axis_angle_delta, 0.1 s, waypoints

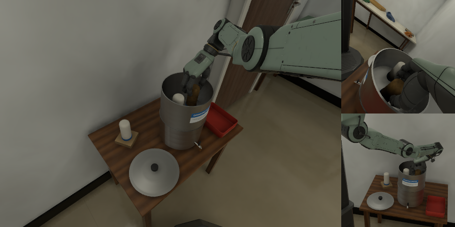R 672 -38 912, -1 0 -100, -37 93 0, 43, tips 19 24 148, 31 87 150, 7 86 150, -14 52 67. Base. Camera 101 247 1434, 64 -21 -74, -23 -97 7

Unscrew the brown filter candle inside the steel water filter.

position: 0.0 -0.1 -0.1; rotation: 0.00 0.00 -1.00 2.5; gripper: 4.4; thumb: 0.1 -0.1 0.0; index: -0.1 0.1 0.0; middle: 0.0 0.1 0.0; ring: 0.0 -0.1 0.0
base: 0.0 0.0 0.0
